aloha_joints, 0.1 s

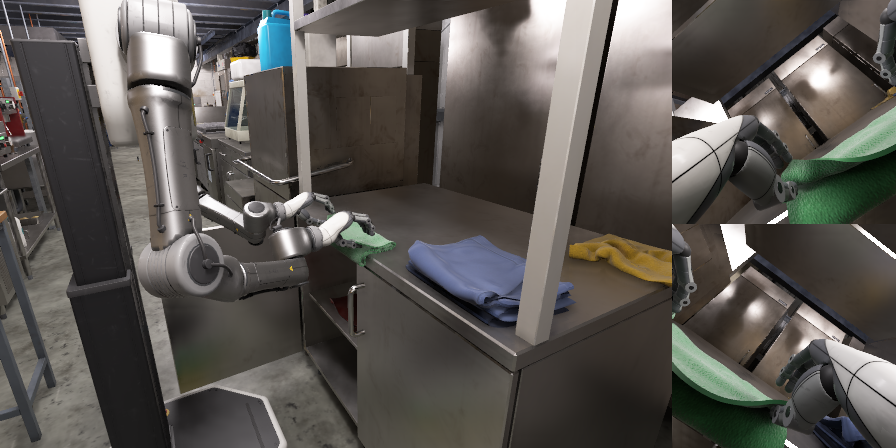R joints -8 23 -39 91 -105 -38 124, 516 -140 904, 81 4 -59, 59 3 81, 27, tips 15 29 134, 25 72 135, 6 72 135, -11 73 131. L joints 0 22 -53 88 -93 -54 115, 515 86 904, 81 0 -59, -59 0 -81, 27, tips 15 -29 134, 25 -72 136, 7 -72 135, -11 -73 131. Torso joints 892. Base. Camera 19 -988 1280, 42 85 -32, 89 -45 -2
[-0.002, 0.378, -0.927, 1.534, -1.624, -0.937, 2.007, 0.26, 0.015, -0.029, 0.134, 0.025, -0.072, 0.136, 0.007, -0.072, 0.135, -0.011, -0.073, 0.131, -0.136, 0.409, -0.673, 1.589, -1.833, -0.663, 2.171, 0.26, 0.015, 0.029, 0.134, 0.025, 0.072, 0.135, 0.006, 0.072, 0.135, -0.011, 0.073, 0.131, 0.892, 0.000, 0.000, 0.000]

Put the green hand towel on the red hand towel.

[-0.008, 0.381, -0.928, 1.542, -1.626, -0.939, 2.005, 0.27, 0.015, -0.028, 0.134, 0.025, -0.073, 0.136, 0.007, -0.073, 0.135, -0.011, -0.074, 0.131, -0.142, 0.411, -0.674, 1.596, -1.834, -0.665, 2.169, 0.27, 0.015, 0.028, 0.134, 0.025, 0.073, 0.135, 0.006, 0.073, 0.135, -0.011, 0.074, 0.131, 0.892, 0.000, 0.000, 0.000]
